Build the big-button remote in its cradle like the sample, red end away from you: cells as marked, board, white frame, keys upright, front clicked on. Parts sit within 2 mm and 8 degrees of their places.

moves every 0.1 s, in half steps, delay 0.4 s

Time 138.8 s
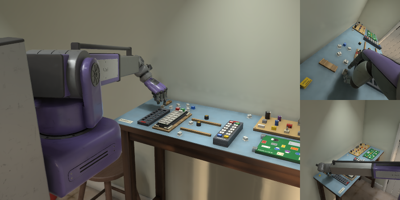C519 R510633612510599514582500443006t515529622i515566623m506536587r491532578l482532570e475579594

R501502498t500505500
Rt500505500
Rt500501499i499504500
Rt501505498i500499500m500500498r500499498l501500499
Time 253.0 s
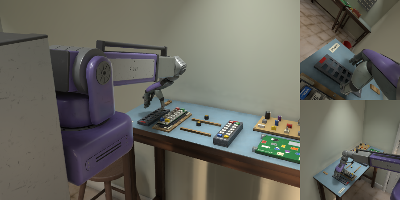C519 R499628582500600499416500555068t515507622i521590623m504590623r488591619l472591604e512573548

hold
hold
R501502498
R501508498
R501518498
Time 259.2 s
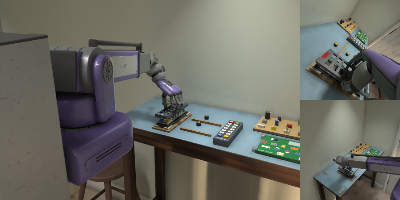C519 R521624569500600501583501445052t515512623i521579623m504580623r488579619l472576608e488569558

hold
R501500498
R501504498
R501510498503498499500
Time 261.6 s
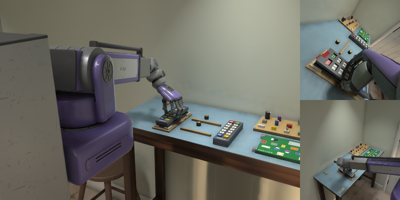C519 R521629569500600503584502446052t515512623i521579623m504580623r488580619l472576608e489573556

R498498496
hold
hold
R501500498
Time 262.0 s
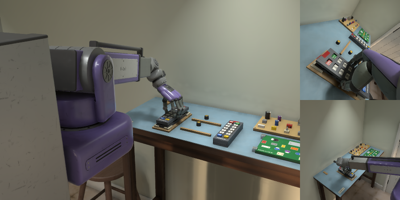C519 R521629570500600503584502446052t515512623i521579623m504580623r488580619l472576608e489573557

hold
hold
hold
R502500497
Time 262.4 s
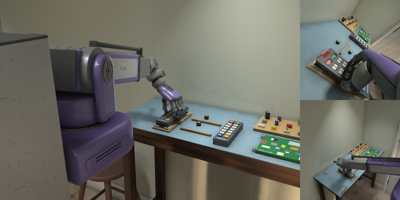C519 R521629569500600503584502446052t515512623i521579623m504580623r488580619l472576608e488573556

hold
R501502498
R501502498
hold
hold
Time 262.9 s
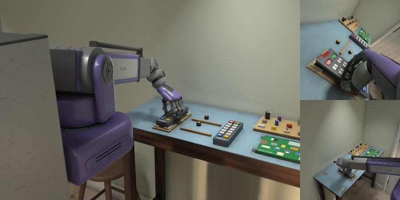C519 R521630569500600503584502446052t515512623i521579623m504580623r488580619l472576608e488573556

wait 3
R500498500500496500500t501533490i499479497m500489498r500494500
R500500500t502536488i499478496m500488497
R500502500502496501500i499477497
R501506498r500493499
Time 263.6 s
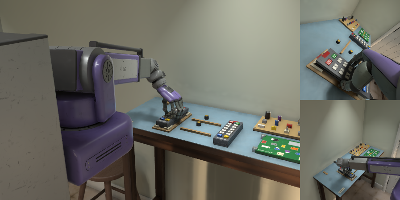C519 R521630569500600503584502446052t515512623i521579623m504580623r488580619l472576608e489574556

R501512498
R501518498
R501520498
R500520500t502536489i500478497r501495499
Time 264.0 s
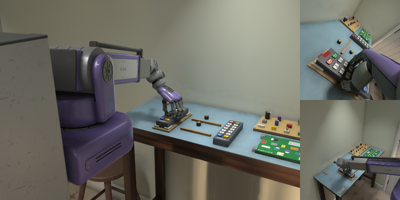C519 R521631570499600503585502448052t516513623i520580623m504580623r487580620l472576608e488574556

R500520500
hold
hold
R500516500
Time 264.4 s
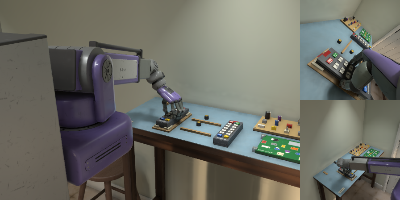C519 R521631569500600504585502448051t517514623i520580623m504580622r487579619l472576608e488575556

R501512498
R503504499
R503496499
R503494499
R501492498
hold
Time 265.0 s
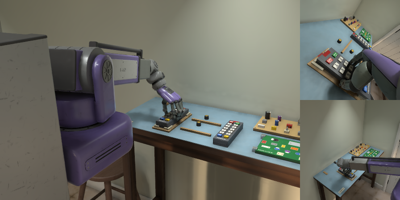C519 R521631569499600504585503448051t517514623i520580623m504580622r487579619l472576608e488575556

hold
hold
hold
hold
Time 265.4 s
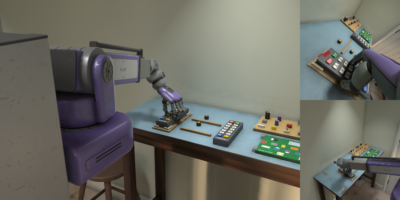C519 R521630570499600504585503448052t517513623i520580623m504580622r487579619l472576608e488574555

R501498498
R501500498500498500500
R502502497
R502502497500498500500t501528493i500483498m500491499r500496500
Rt500510499i500494500m500497500r500499500
Rt499500500i500501500m500501500r500501500
Rt500499500l500501500
Ri500501500m500501500r500501500l500502500
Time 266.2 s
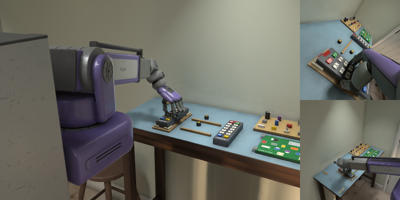C519 R521631569499600503586502449052t517513623i520580623m504580622r487579619l472576608e488574555

Rt500500499m500501500r500501500
Rt500498499i500503500m500503500r500503500l500504499
Rt499493499i500507499m500507500r500507500l500508498
Rt498491499i501509499m500508500r500508500l500512497
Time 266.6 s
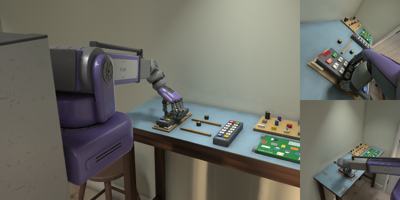C519 R521631569499600503586502449056t517511623i520582623m504582623r487580619l472576607e488574555

Rt498496500i501506499m500505500
Rt499500500i501502500m500501500
Rt499503500i500499500
Ri500498500
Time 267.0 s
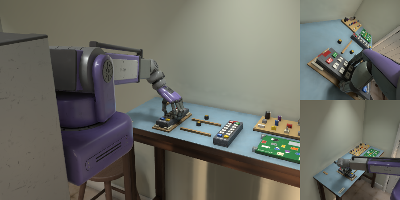C519 R521631569499600503586502449065t517507622i520587623m504586623r487585619l472582606e488574555

Ri500498500
hold
hold
R501492498
R501482498
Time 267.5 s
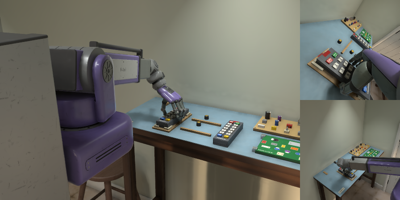C519 R521631569499600503586502449068t515506622i521590622m504589623r487589619l472590604e488574555

R499460497
R500440496500498500500
R507426488500490500500
R518422478501482503500
R531418460501468503500
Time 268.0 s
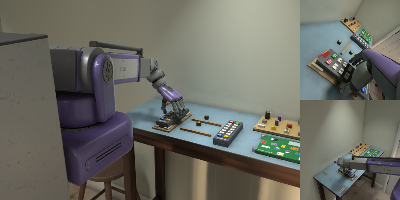C519 R521628569499600503586502449068t515506622i521589622m504589623r487589619l472590604e488572555

R540420445500454504500
R547432437500446504500
R549448434499442506500
R546468439500446504500
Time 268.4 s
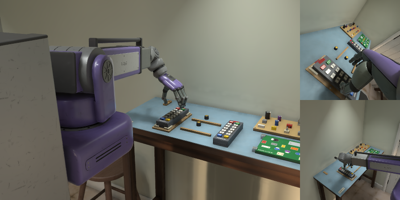C519 R524613566497600503591504460068t515506622i521589622m504589623r487589619l472590604e490559548

R539486446500454504500
R526496464499470502500
R516498481499484502500
R507498492500494500500
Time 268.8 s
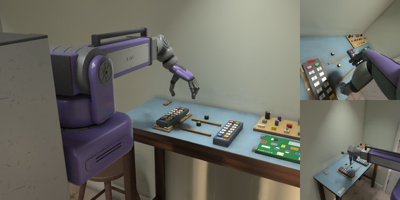C519 R533602554493600501600507496068t515506622i521589622m504589623r487589619l472590604e497549528

R502500497500498500500
hold
hold
hold
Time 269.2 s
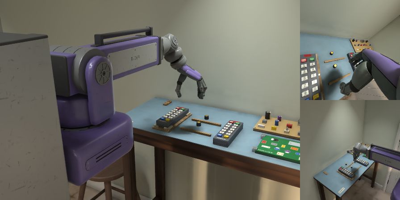C519 R536601549491600499599509511068t515506622i521589622m504589623r487589619l472590604e501548521

hold
hold
hold
hold
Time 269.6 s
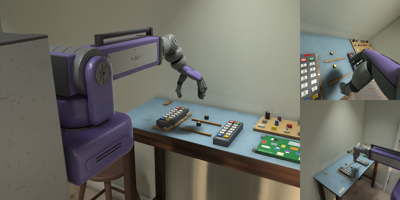C519 R536602549491600499599509511068t515506622i521589622m504589623r487589619l472590604e501548521

hold
hold
hold
hold
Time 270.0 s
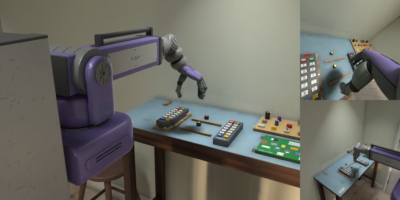C519 R536602549491600499599509511068t515506622i521589622m504589623r487589619l472590604e501548521

done
